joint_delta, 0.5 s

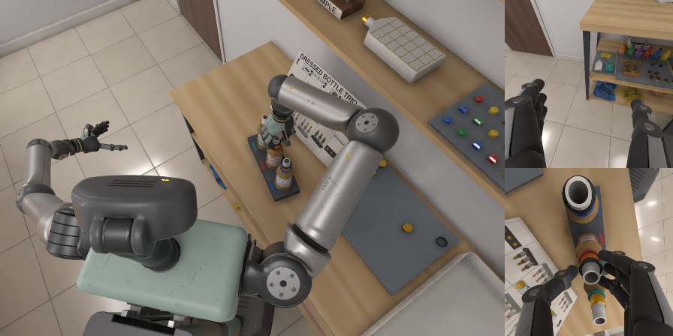R joints 118 27 -125 98 -63 23 41, 556 -158 221, -1 4 -100, -46 89 4, 38, tips 0 -26 144, 23 23 146, 0 30 147, -23 20 145. L joints 19 57 -13 43 -58 28 100, 565 577 17, 69 -46 -56, -58 -81 -6, 126, tips 0 76 145, 23 -74 146, 0 -73 147, -23 -74 147. Torso joints 752. Base. Camera -6 -199 1155, 42 10 -90, 19 -98 -3

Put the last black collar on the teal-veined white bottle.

R517501508500486516497507t500494501i500508501m500501499r500510501 Lt500500500i500500500m500500500r500500500 B500500500
